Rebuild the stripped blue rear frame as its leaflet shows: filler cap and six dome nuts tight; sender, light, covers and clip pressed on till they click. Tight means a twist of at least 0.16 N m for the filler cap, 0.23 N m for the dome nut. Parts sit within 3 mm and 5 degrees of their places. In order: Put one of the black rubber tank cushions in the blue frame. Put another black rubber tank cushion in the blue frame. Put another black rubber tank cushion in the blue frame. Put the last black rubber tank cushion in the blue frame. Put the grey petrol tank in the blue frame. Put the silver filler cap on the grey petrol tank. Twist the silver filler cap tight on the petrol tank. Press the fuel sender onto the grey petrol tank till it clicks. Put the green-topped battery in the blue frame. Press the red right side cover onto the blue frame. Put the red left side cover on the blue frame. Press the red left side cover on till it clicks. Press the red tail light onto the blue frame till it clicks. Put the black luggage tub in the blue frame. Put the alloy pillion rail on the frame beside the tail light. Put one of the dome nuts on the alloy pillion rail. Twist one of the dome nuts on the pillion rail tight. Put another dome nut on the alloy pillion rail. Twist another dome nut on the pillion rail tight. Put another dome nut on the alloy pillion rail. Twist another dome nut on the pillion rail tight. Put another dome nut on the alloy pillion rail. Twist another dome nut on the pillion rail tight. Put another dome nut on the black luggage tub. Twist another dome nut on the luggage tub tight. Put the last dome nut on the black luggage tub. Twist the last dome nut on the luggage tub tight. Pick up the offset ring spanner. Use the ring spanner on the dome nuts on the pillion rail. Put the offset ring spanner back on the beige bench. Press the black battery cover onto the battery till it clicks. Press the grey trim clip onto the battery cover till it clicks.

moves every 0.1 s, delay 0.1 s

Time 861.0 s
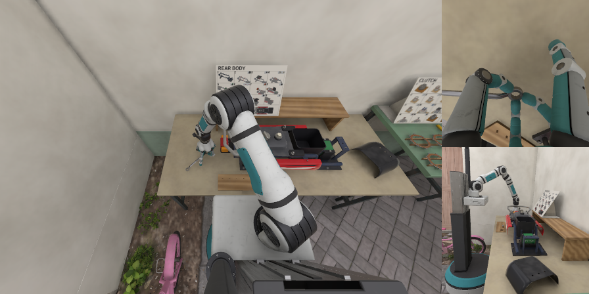C557 R477716379500600500600500491021t500482633i591470644m512515632r490514632l412471645e508570328 E500557

Ri512496491l511504503
Ri512496491
Rl506502501
Rl506502500
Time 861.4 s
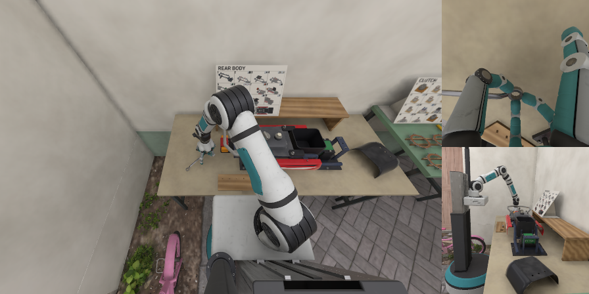C557 R477716379500600500600500491021t500482633i607465633m512515632r490514632l425476649e508570328 E500557

Rl506502500
hold
hold
Ri500500499l505502499
Rl505502499
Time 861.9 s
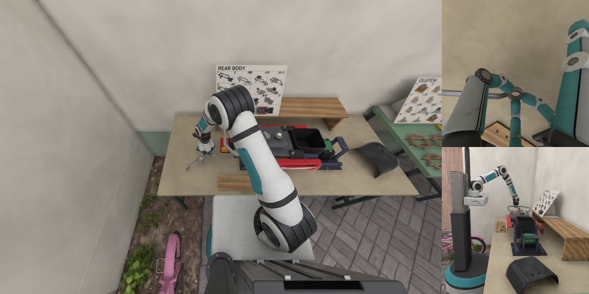C557 R477716379500600500600500491021t500482633i612464630m512515632r490514632l432478649e508570328 E500557

Rl505502499
Rl506502499
Rl506502499
Rl505501499
